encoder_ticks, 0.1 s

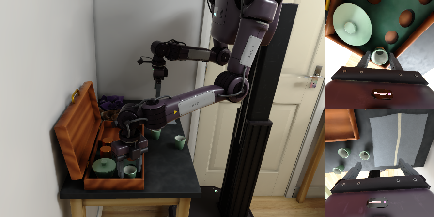R joints -13 5 -20 115 -1 -101 22, 357 -115 167, 0 0 -100, 0 -100 0, 110. L joints 10 8 18 70 -28 -80 -51, 476 357 51, 0 0 -100, -87 -50 0, 55. Torso joints 945. Base. Camera 454 1040 600, -10 -90 -41, -99 8 6
1899,2101,1819,3352,2035,902,2295,110,2157,2137,2253,2842,1730,1136,1463,55,945,0,0,2048

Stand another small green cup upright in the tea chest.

1899,2101,1819,3352,2035,903,2295,110,2156,2135,2257,2848,1727,1131,1462,62,945,0,0,2048
